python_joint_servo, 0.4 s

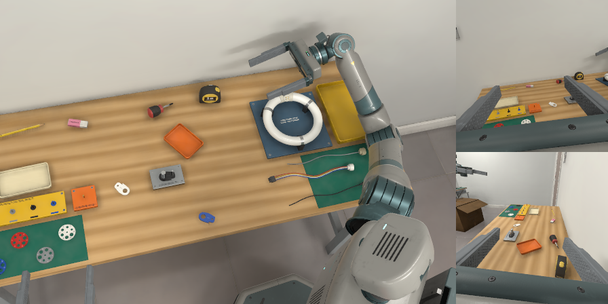R joints -2 50 43 101 -66 82 -41, 507 -516 1027, 64 73 -24, 72 -68 -13, 128. L joints 37 36 2 105 -84 71 -26, 672 254 1118, 51 -85 -14, -85 -52 9, 128. Torso joints 652. Camera 321 379 2284, 12 -44 -89, -89 -44 10
right.servo_j([-0.043, 0.865, 0.749, 1.766, -1.154, 1.439, -0.718])
right.gripper.move(0.128)
left.servo_j([0.648, 0.636, 0.043, 1.830, -1.472, 1.248, -0.446])
left.gripper.move(0.128)
torso.move(0.652)

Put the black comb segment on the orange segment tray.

right.servo_j([-0.039, 0.877, 0.752, 1.770, -1.149, 1.439, -0.704])
left.servo_j([0.662, 0.639, 0.042, 1.831, -1.472, 1.253, -0.432])
torso.move(0.693)
